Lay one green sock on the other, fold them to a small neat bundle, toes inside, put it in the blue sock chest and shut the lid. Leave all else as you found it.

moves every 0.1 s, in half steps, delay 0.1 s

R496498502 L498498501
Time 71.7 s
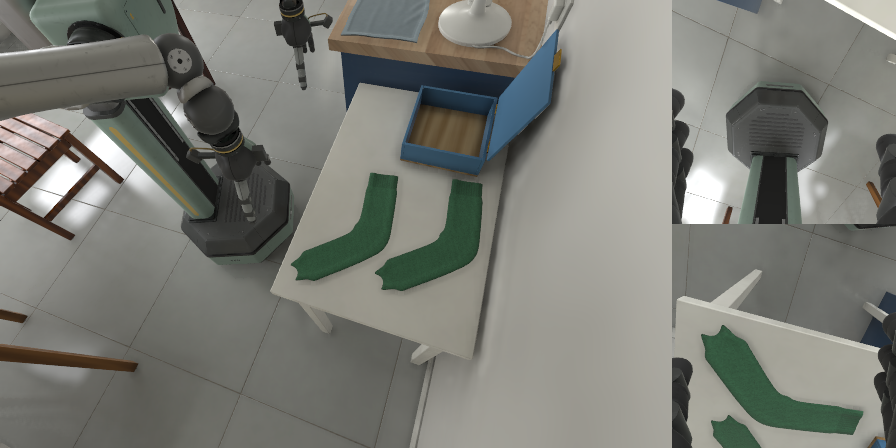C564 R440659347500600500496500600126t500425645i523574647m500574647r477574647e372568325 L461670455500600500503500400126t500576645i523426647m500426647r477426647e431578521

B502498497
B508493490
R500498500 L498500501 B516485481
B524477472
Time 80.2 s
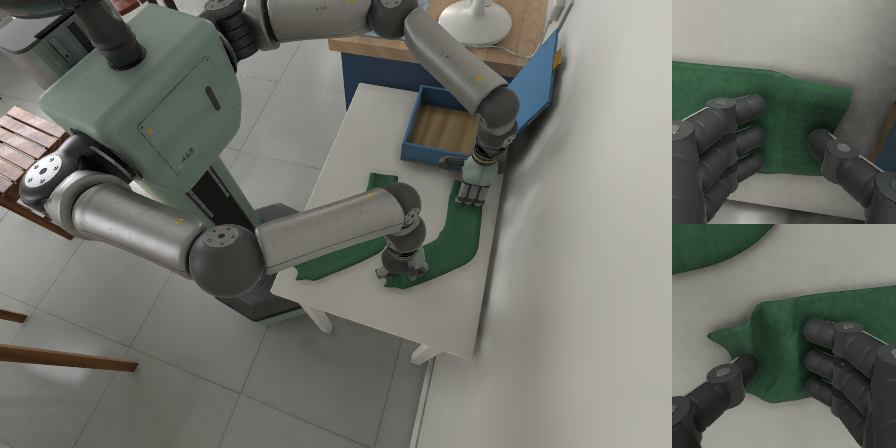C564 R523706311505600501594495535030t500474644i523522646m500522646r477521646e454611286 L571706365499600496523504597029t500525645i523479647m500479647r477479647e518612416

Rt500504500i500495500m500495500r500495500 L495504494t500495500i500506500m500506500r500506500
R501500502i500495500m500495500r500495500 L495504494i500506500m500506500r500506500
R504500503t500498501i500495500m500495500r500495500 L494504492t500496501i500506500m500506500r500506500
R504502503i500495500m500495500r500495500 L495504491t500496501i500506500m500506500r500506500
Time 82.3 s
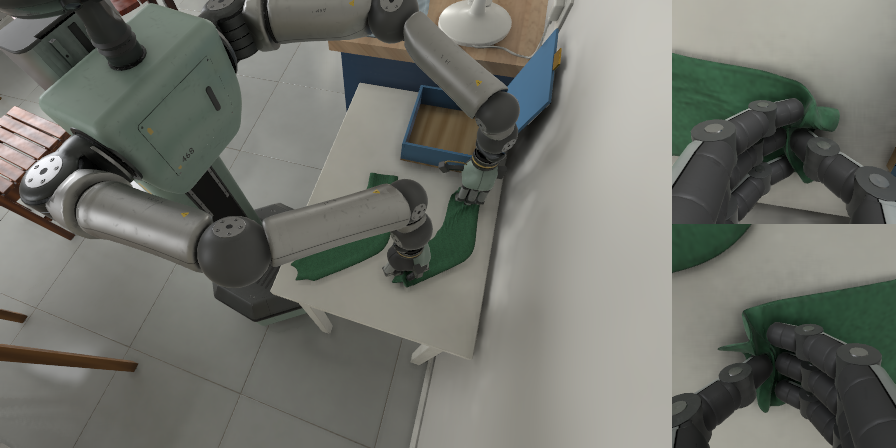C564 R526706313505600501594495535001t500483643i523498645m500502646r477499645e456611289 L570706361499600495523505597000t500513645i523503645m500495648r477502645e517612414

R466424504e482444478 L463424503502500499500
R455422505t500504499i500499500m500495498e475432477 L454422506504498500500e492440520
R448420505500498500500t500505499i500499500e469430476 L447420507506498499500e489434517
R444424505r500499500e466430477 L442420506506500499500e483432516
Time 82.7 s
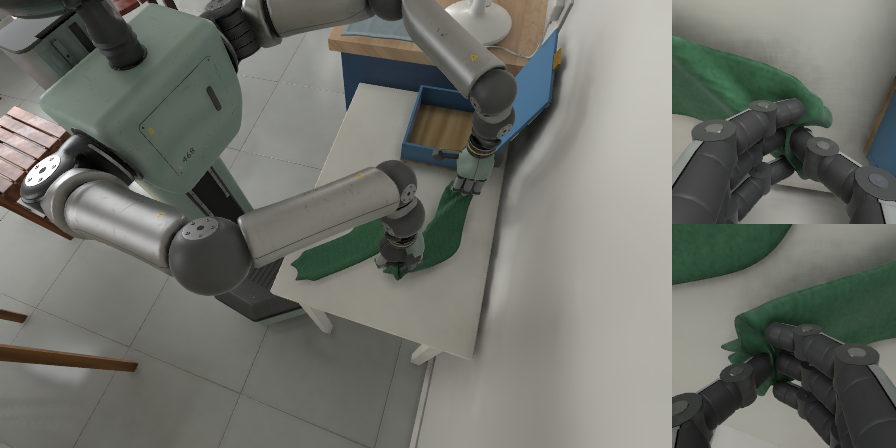C564 R520691314505600501594495535001t500483643i523498645m500502646r477497645e451599283 L563692362499600496522504597000t500512645i523503645m500495648r477503645e517602420

R442422506i500499500m500494498e461434477 L437420506506500499500e480430513
R445430506i500499500r500499500e464442483 L443430507506498499500e476434506
R466460504e480468492 L464460505e485462497
R489488501t500505498i500499500 L487488500503500501500
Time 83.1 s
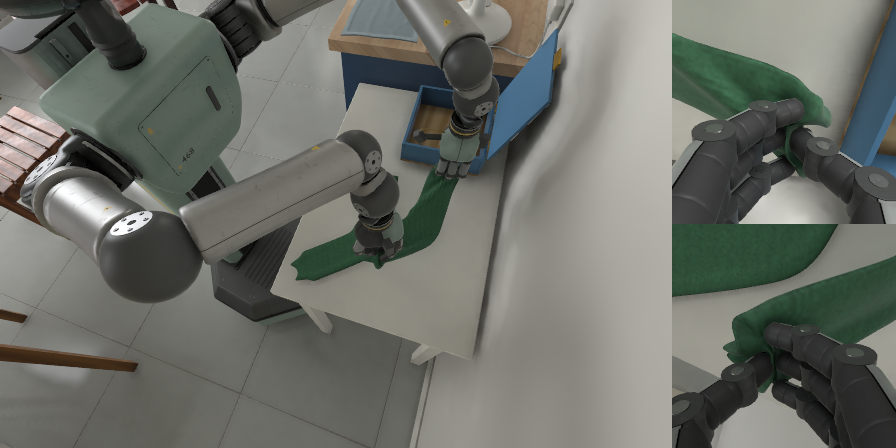C564 R508676315505600501593495536001t500484644i523497645m500502647r477497645e442585278 L551676364501600501521499598000t500512645i523503645m500495648r477503645e512586426

Rt500506498 L500502500
hold
hold
hold
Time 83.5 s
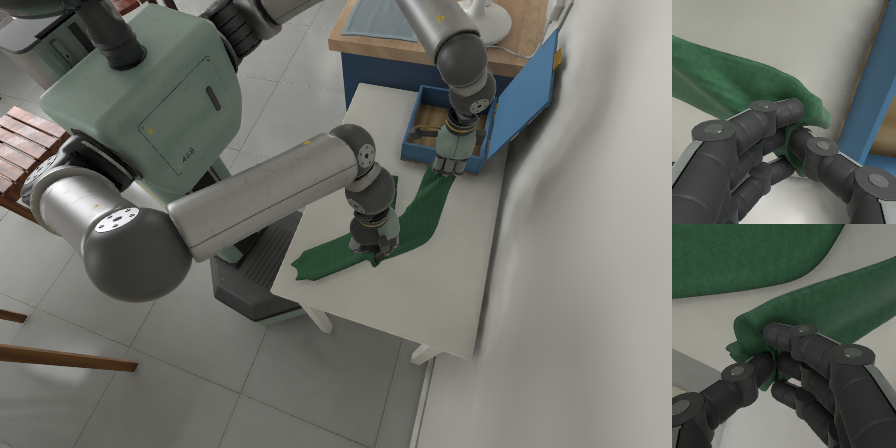C564 R507674315505600501593495536000t500484644i523496645m500502647r477496645e442584278 L550675364501600502521498598000t500512645i523503645m500495648r477503645e511585425

R493496499 L495494498
R493496499 L495494498
hold
hold
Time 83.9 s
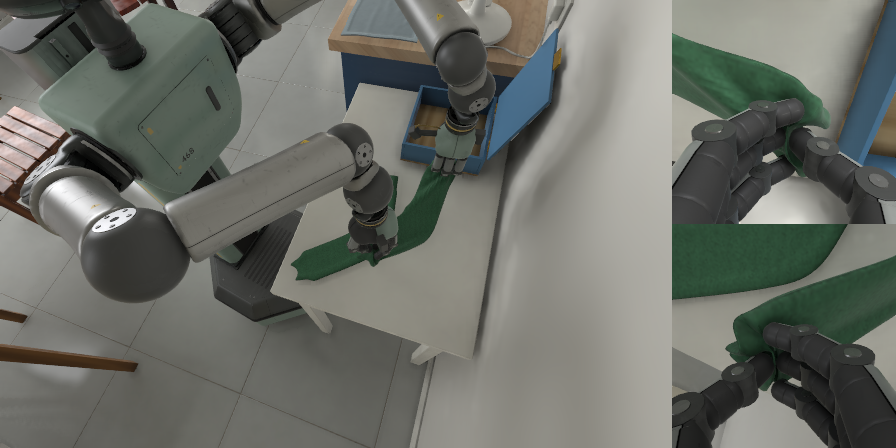C564 R506674315505600501593495536000t500484644i523496645m500502647r477496645e441583277 L549674364501600502521498598000t500512645i523503645m500495648r477503645e511584425

hold
R457500487500498500500 L451500485506498499500e494486480
R415502472 L409502473512498498500e488474464
R401512471501496497500 L395510472516498496500e489482458
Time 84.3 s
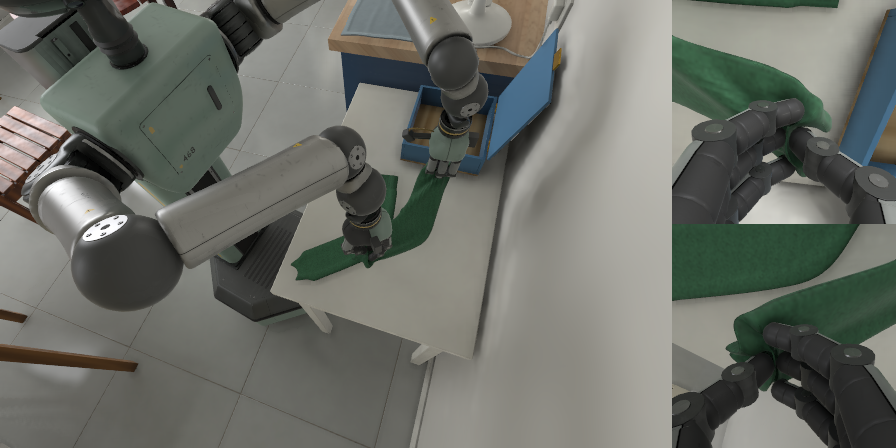C564 R501674314504600501593496536000t500484644i523496645m500502647r477496645e439583275 L543675363501600505521495598000t500512645i523503645m500495648r477503645e511583424

R410524479 L407522481516498496500e492490455
R431544498 L429542499512498498500e495496460
R446560513 L443560512511498499500e502510470
R454568524 L451570523e510528485
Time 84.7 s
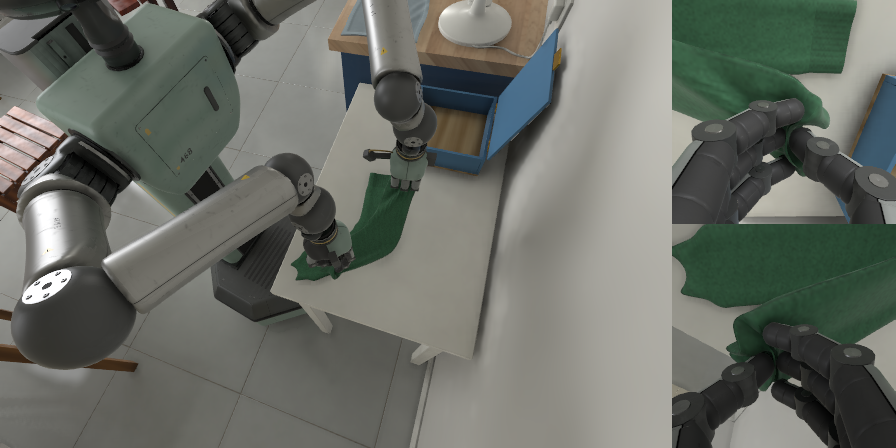C564 R483682311506600502592494538000t500484644i523496645m500502647r477496645e430585263 L525681360504599516519484597000t500512645i523503645m500495648r477503645e509579416

R459568530 L455570530503500501500e517538502
R460564532 L459564533e522544520
R463554528 L463554528496500500500
R467548524 L468548526490500503500
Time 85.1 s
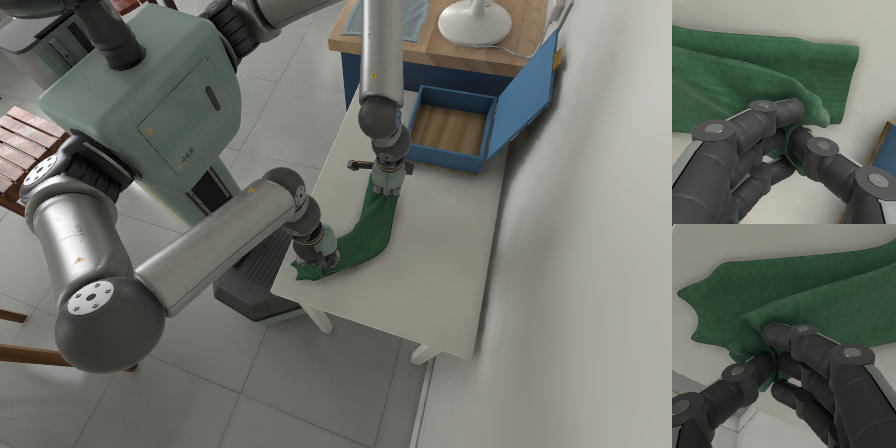C564 R476695316505600501592495538000t500484644i523496645m500502647r477496645e433593262 L517695366504598518519481596000t500512645i523503645m500495648r477503645e512586417

R473542521 L473540521488500504500
R484524513 L484522513
hold
L499498498
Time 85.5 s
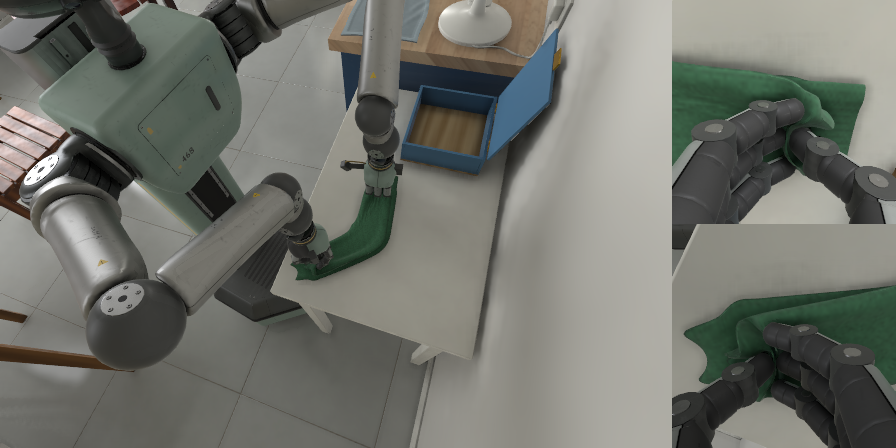C564 R471703320505600501592495538000t500484644i523496645m500502647r477496645e436599262 L512703370502599512519488597000t500512645i523503645m500494648r477503645e514592424

hold
hold
hold
R501500502 L500500500
R503500501 L503500501
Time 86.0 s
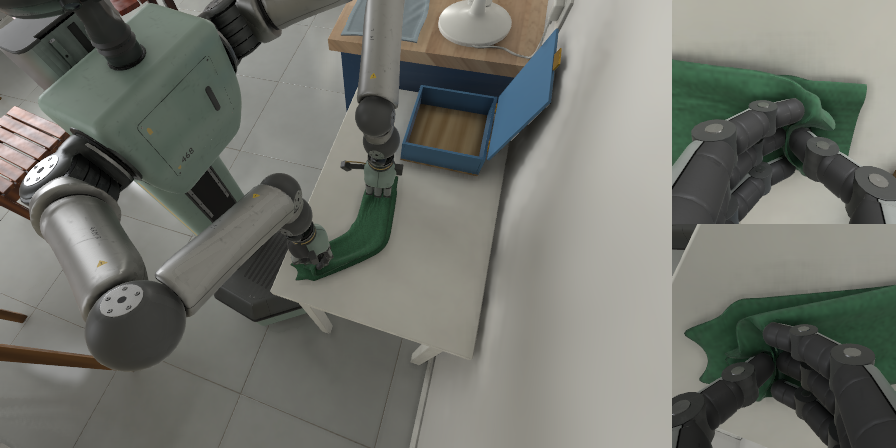C564 R471703320505600501592495538000t500484644i523496645m500502647r477496645e436599262 L512703370502599512519488597000t500512645i523503645m500494648r477503645e514592424

hold
hold
L498498501499500498500
Rt500504498i500503500m500497498r500503500 Lt500494497i500497501m500506497r500497501
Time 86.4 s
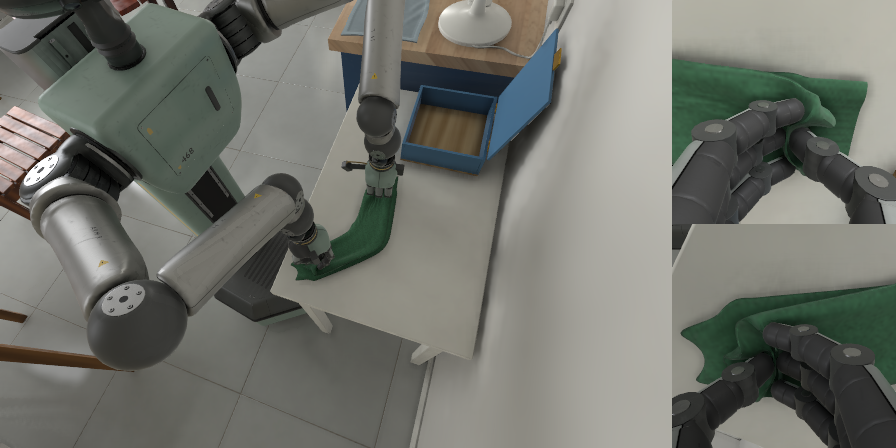C564 R471704320505600501592495538000t500484644i523496645m500502647r477496645e436599263 L513703370502599512519488597000t500512645i523503645m500494648r477503645e514593424

R498496501t500496500i500516502m500510500r500515502 Lt500505499i500483502m500492499r500484502
Rt500487501i500529502m500518500r500529502 L498496501t500518500i500474502m500483499r500470502
R497494499t500483502i500531502m500522500r500531502 L498492501t500522501i500472501m500478499r500468501
R497488499i500522500m500517500r500522500 L497486499i500481500
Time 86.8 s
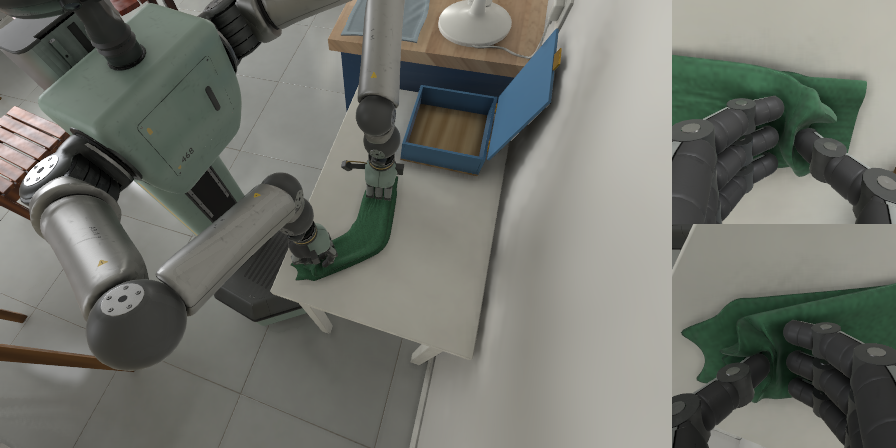C564 R471703320505600501592495538017t500478644i523515647m500513647r477515647e436599263 L513703370502599512519488597018t500520645i523486647m500485647r477484647e514592424

R498480501m500514500 L497480499i500486500m500486500
R498470501t500496500e493480499 L498472501
R497460499e488472499 L498462501i500495500m500495500
R517464507500492500500e500476509 L504460500497506504500
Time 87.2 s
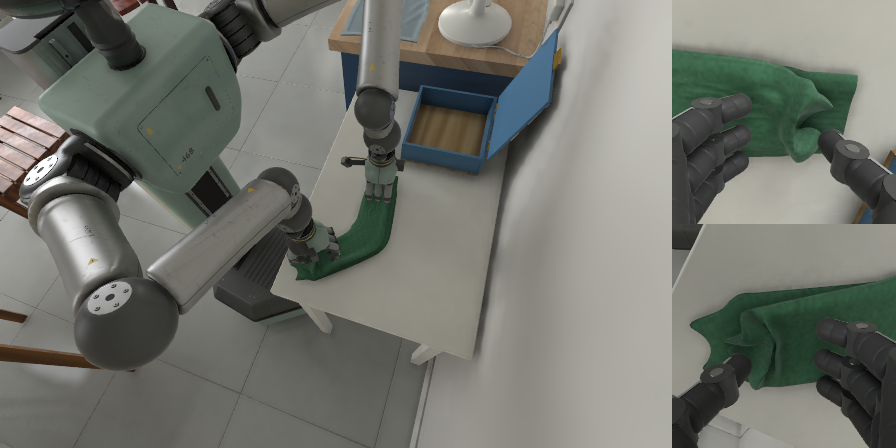C564 R471698320505600501592495538044t500468645i523531646m500529647r477531646e435596262 L513698370502599512519488598048t500534645i523469647m500468647r477467647e514590425

R549476520501480502500e522486529 L514464502489516508500
R576490528501472502500e540496547 L525468500483524511500
R585500532500470500500 L527472504481526512500
R580510532499470498500 L528470501482526509500
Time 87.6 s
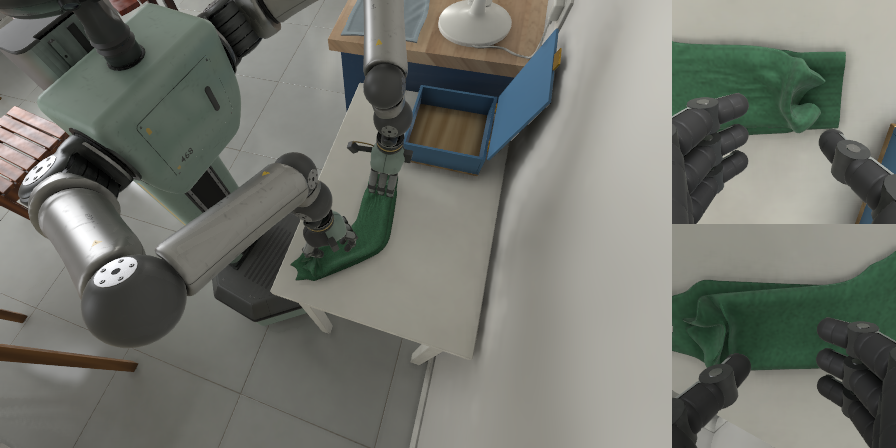C564 R483694324504600503586495551046t500467645i523531646m500530647r477531646e438592268 L517691369497600503532498595049t500534645i523467647m500467647r477467647e512587433

R573520527499470498500 L525470500481526508500
R559528523500476500500 L522470500480526508500
R545534517500482500500 L524470499480524508500e496516540
R532538513501488497500 L525470500480524506500e498520535
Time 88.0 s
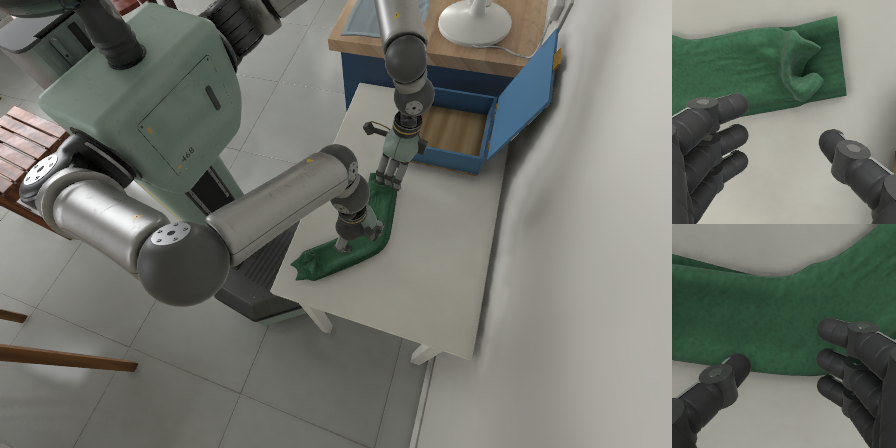C564 R498699330503600503574496567046t500467645i523531646m500531647r477531646e448596279 L523685369490599490549514586050t500534645i523467647m500467647r477467647e511587444

R517540507501494497500 L525470500480524506500
R505530502499496498500 L517476498484520504500
L506486499
hold
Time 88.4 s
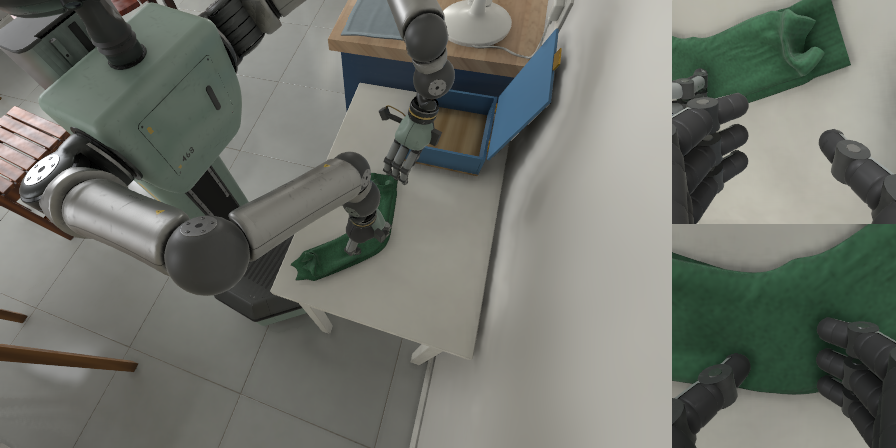C564 R502706331503600503570496571046t500467645i523531646m500530647r477531646e452601284 L527679369484597480561526575050t500534645i523467647m500467647r477467647e510590451

R499504498t500501500
hold
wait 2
L496500497
L495500496
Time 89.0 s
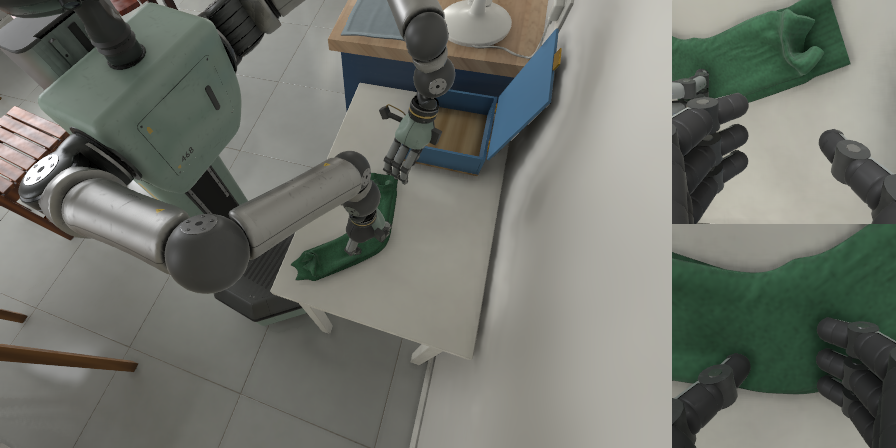C564 R502706331503600502570496571046t500467645i523531646m500530647r477531646e452601284 L527679369484597480561526575050t500534645i523467647m500467647r477467647e509590451

hold
Rt500501500
hold
Rt500502500i500499500m500498500r500499500
R496502497t500505500i500495500m500494500r500495500
R496500497
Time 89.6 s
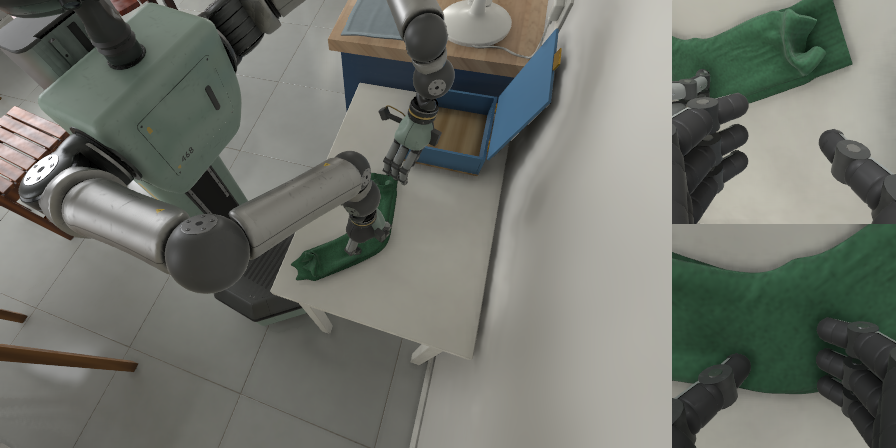C564 R502706331503600502570496571045t500467645i523531646m500530647r477531646e452601284 L527679369484597480561526575050t500534645i523467647m500467647r477467647e510590451

R496500497i500495500m500494500r500495500
R496500497t500505500i500495500m500494500r500495500
Rt500505500i500495500m500494500r500495500
R496500497i500495500m500494499r500495500
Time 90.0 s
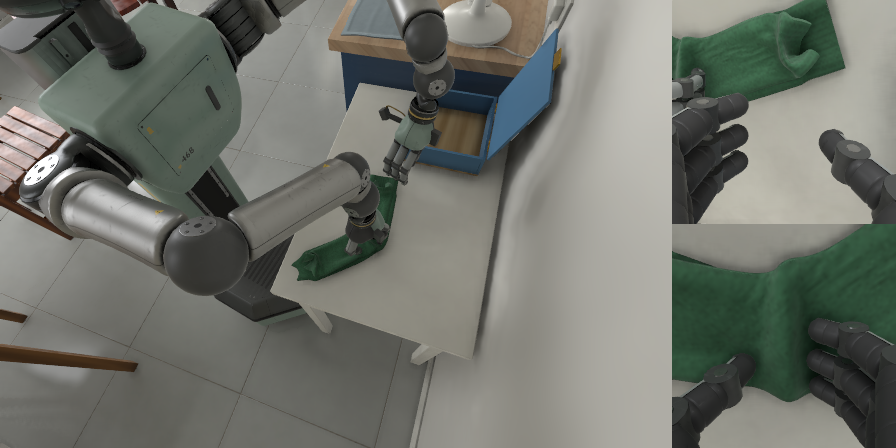C564 R502706331503600503570496571033t500472645i523525646m500523647r477524646e452601284 L527679369484597480561526575050t500534645i523467647m500467647r477467647e510590451

R494500497t500505500i500495500m500494499r500496500
Ri500495500m500494500r500496500
Rt500504500i500495500r500496500
R495500498t500504500i500495500m500495500r500496500
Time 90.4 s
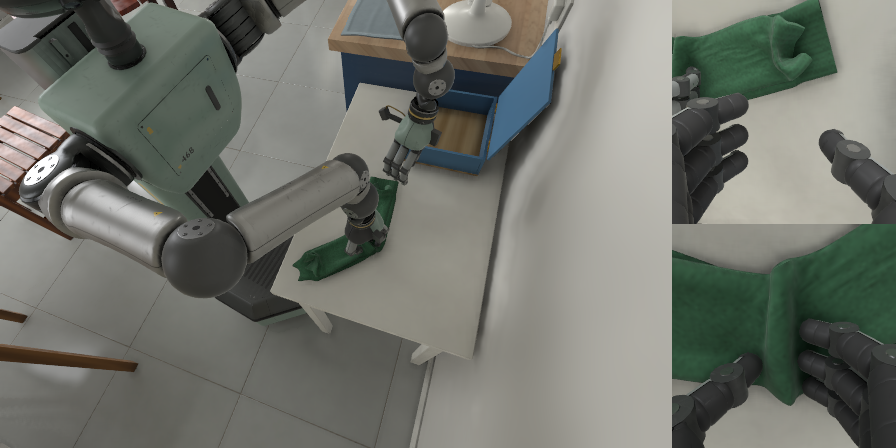C564 R501706330504600503570495571023t500476645i523519646m500517647r477519646e451601283 L527679369484597480561526575050t500534645i523467647m500467647r477467647e510590451

Rt500504500i500495500m500494500r500496500
R495500498t500504500i500495500m500494500r500496500
R496500497t500504500i500495500m500494500r500496500
R495500496t500504500i500495500m500494499r500496500
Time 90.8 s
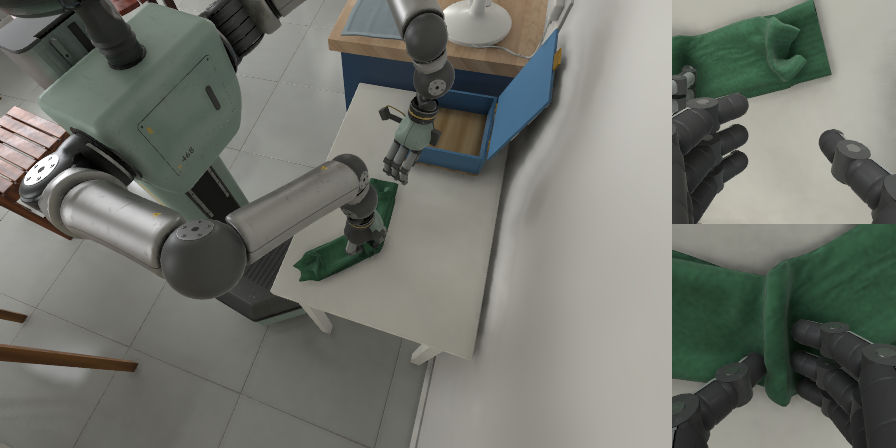C564 R501706330504600503570495571014t500480645i523514647m500511647r477514646e451601282 L527679369484597480561526575050t500534645i523467647m500467647r477467647e510590451

Rt500504500i500495500m500494499r500496500
R494500497t500504500i500495500m500494499r500496500
Rt500505500i500495500m500494500r500496500
Ri500494500m500494500r500496500
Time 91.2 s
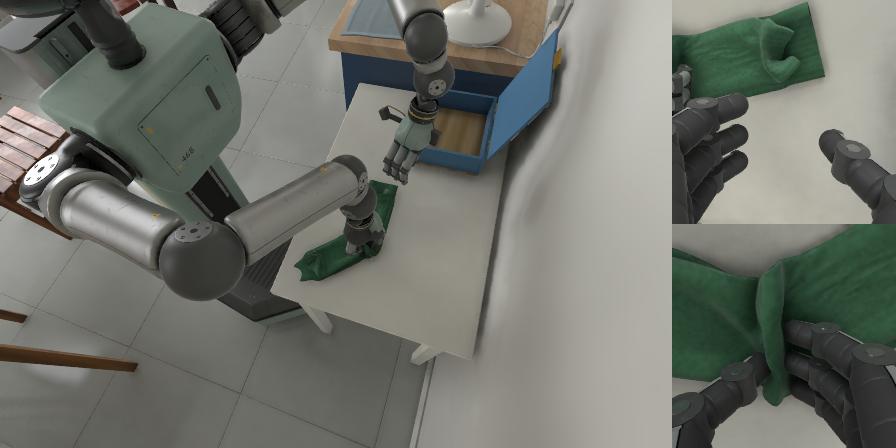C564 R501706330504600503570495571006t500483645i523509647m500507647r477510646e451601282 L527679369484597480561526575050t500534645i523467647m500467647r477467647e510590451

Rt500505500i500494499m500494499r500496500
Rt500506500i500494500r500496501
Rt500501499i500495499m500497498r500495500
R496494497r500495500e500492504
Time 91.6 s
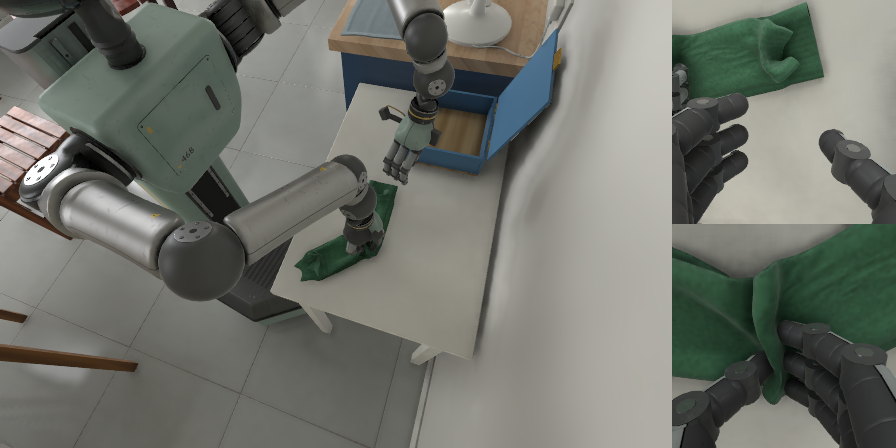C564 R501706330504600503570495571003t500484646i523504647m500505648r477506647e451600282 L527679369484597480561526575050t500534645i523467647m500467647r477467647e510590451

R494474497496500500500t500505498m500495498r500499499
R492450493490500498500t500509497i500497498m500494497r500498498
R487434489488500495500t500512496i500496498m500492497r500497498
R483428484489498492500t500512496i500496498
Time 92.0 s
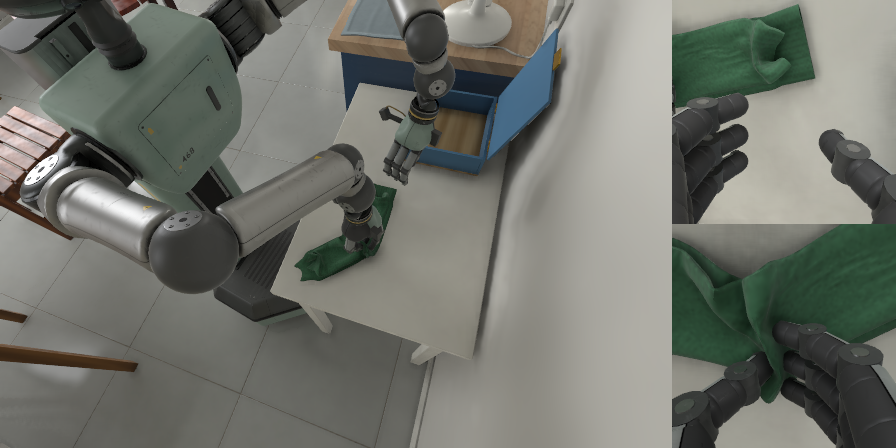C564 R500699329505600498570498571003t500485645i523501646m500505648r477503646e450596283 L527680369484597480561526575050t500534645i523467647m500467647r477467647e510590451

R479422477487496489500
R479418473486496487500e467436493 L497498499
R476414472486498487500e460434492
R474414471486498487500e456438489
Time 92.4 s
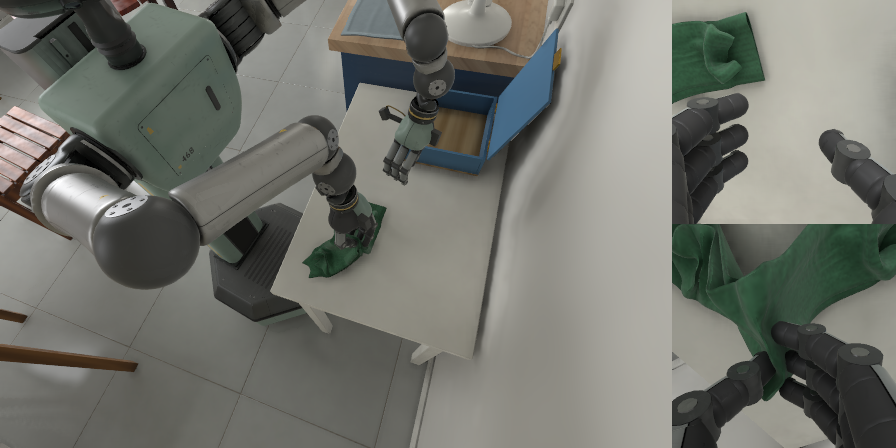C564 R496682324514598489568499573002t500486645i523501646m500506648r477502646e444583281 L527679369484597480561526575050t500534645i523467647m500467647r477467647e510590451

R473414469488496486500e450436490
R472412465486494487500e439422500
R470414464487496489500e435428500
R470412464487496489500e435442493
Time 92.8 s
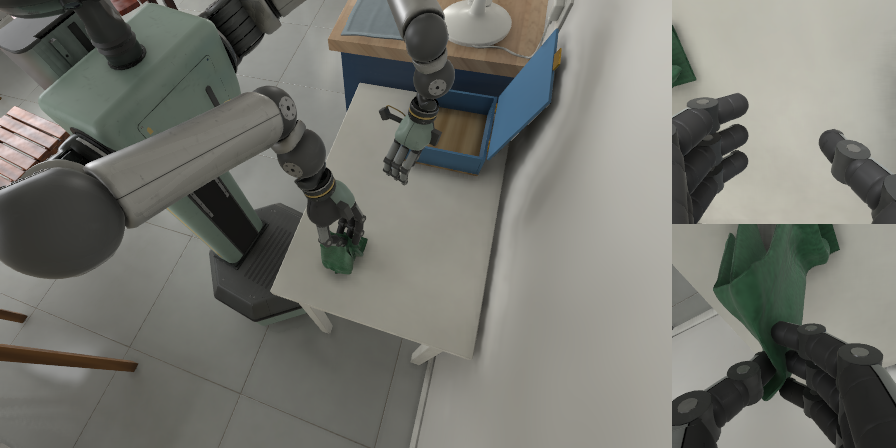C564 R490663317524595480566499575002t500486645i523501646m500506648r477502646e432568279 L527679369484597480561526575050t500534645i523467647m500467647r477467647e510590451

R470414464488496490500e428440500
R474426468491496491500e431444507
R484456482e460470505
R493486495497500499500
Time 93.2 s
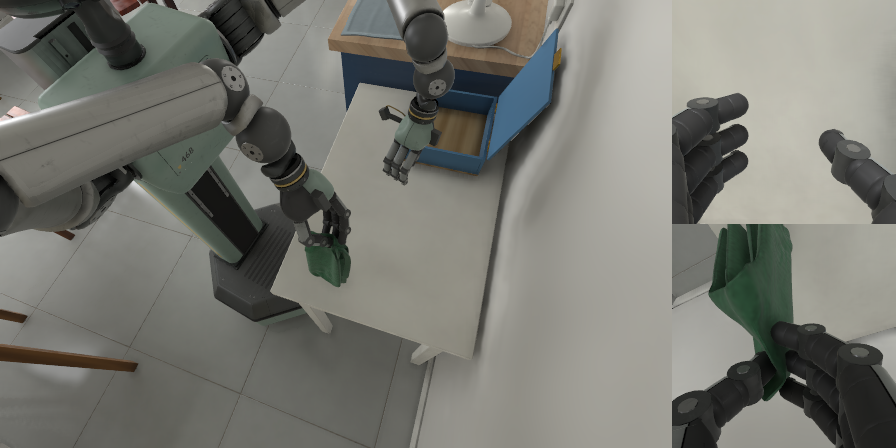C564 R485646310532591474563500577002t500486645i523501646m500506648r477502646e416555279 L527679369484597480561526575050t500534645i523467647m500467647r477467647e510590451

hold
hold
hold
hold
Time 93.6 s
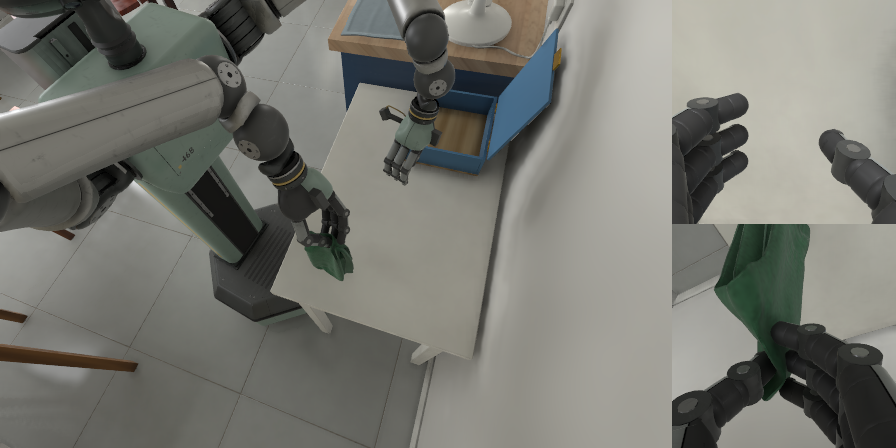C564 R485646310531591474564500577002t500486645i523501646m500506648r477502646e415553280 L527680369484597480561526575050t500534645i523467647m500467647r477467647e510590451

R495498498
R495498498
hold
hold
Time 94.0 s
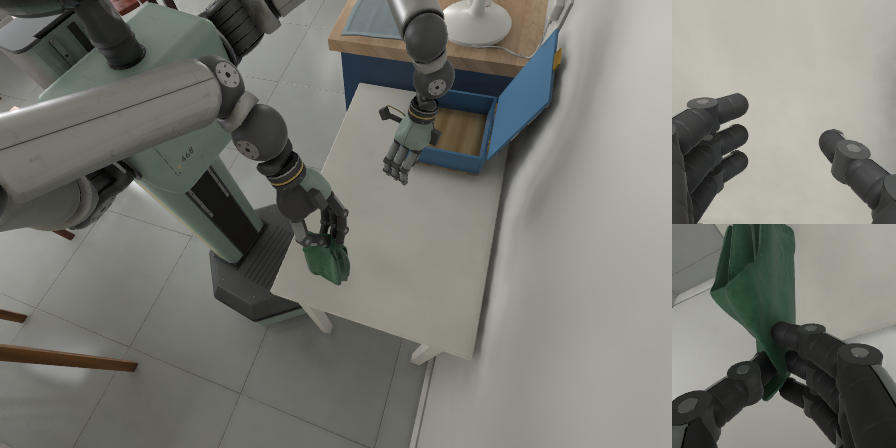C564 R485646310531591474564501577002t500486645i523501646m500506648r477502646e415553280 L527679369484597480561526575050t500534645i523467647m500467647r477467647e510590451

hold
hold
hold
hold
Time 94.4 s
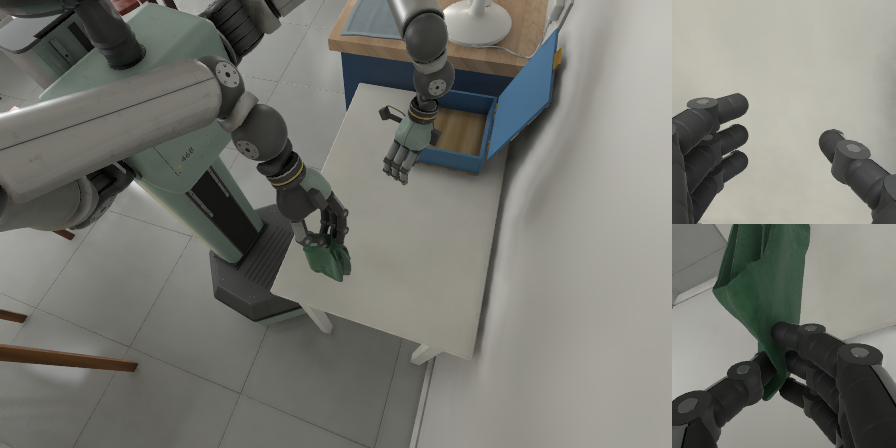C564 R485646310531591474564500577002t500486645i523501646m500506648r477502646e415553280 L527679369484597480561526575050t500534645i523467647m500467647r477467647e510590451

hold
hold
hold
hold
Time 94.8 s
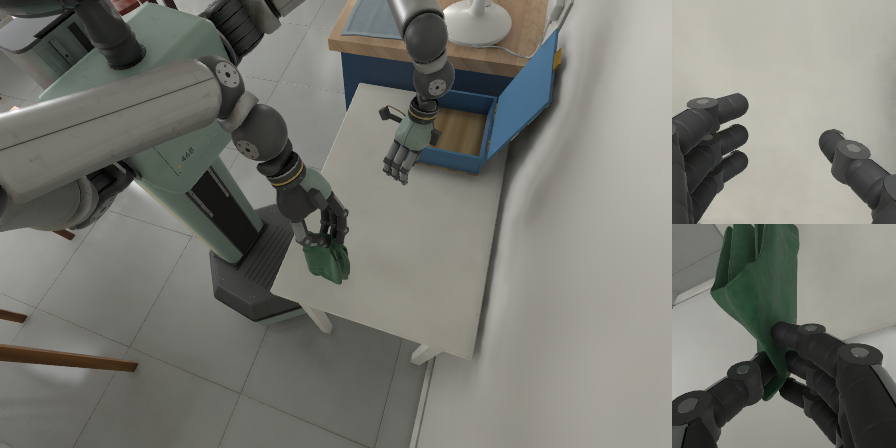C564 R485646310531591474564500577002t500486645i523501646m500506648r477502646e415553280 L527679369484597480561526575050t500534645i523467647m500467647r477467647e510590451

hold
hold
R512522519
R527544538
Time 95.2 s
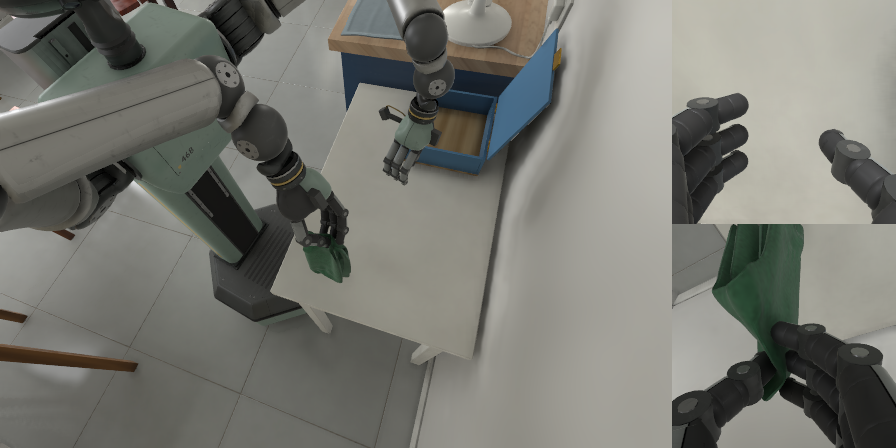C564 R485647310531591474564500577002t500486645i523501646m500506648r477502646e415553280 L527679369484597480561526575050t500534645i523467647m500467647r477467647e510590451

R538550550501498502500
R541544553503498501500
R539542554504500503500e558526546
R537542553504500503500e555528548
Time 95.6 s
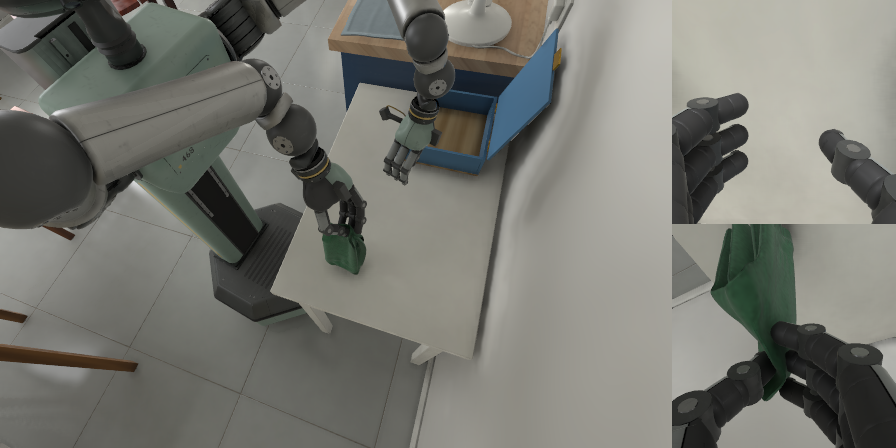C564 R494657321530592475563501578002t500486645i523501646m500506648r477502646e428558287 L527680369484597480561526575050t500534645i523467647m500467647r477467647e510590451

R536546551505500504500e555534544
R537548549505500504500
R534550543507500505500
R528550535511502503500
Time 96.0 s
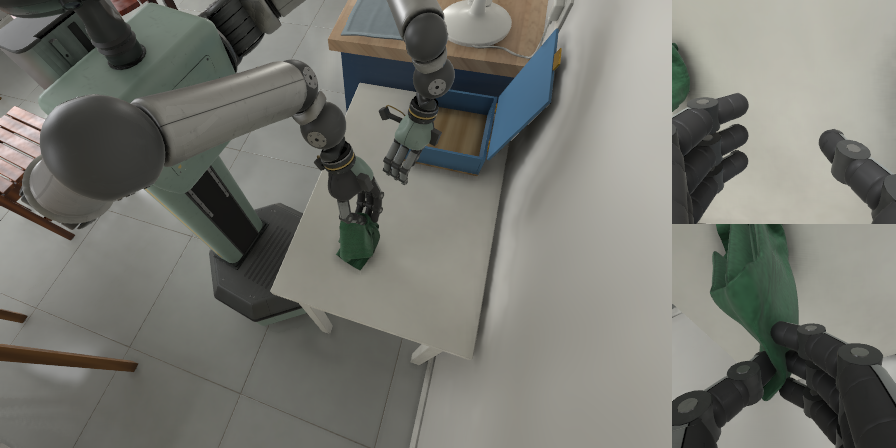C564 R503668332526594477563501577002t500486645i523501646m500506648r477502646e440565298 L527679369484597480561526575050t500534645i523467647m500467647r477467647e510590451

R512542519516504501500
R498534501519508497500
R480528479526512493500
R467524463530514489500e466524396
